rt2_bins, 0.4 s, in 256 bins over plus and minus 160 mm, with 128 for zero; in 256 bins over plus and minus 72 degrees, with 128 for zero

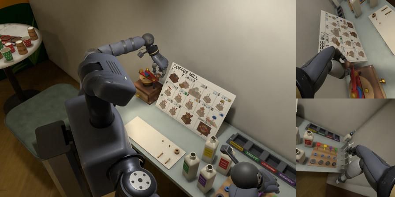R 440 -329 1140, 0 0 -100, 100 0 0, 96, tips 15 -12 123, 21 106 124, 4 106 125, -13 107 122, -28 104 102. L 491 491 1013, -5 14 -99, -57 81 15, 14, tips 15 -26 124, 15 -66 126, 7 -43 69, -10 -41 61, -21 -40 55. Base. Camera -23 -544 1939, 28 66 -70, 91 -41 -1

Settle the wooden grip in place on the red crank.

0 128 128 128 128 128 128 0 128 128 128 128 128 128 128 128 128 128 128 128 128 128 128 128 129 132 121 126 129 255 128 128 128 128 128 128 128 128 128 128 128 128 128 128 128 128 128 128
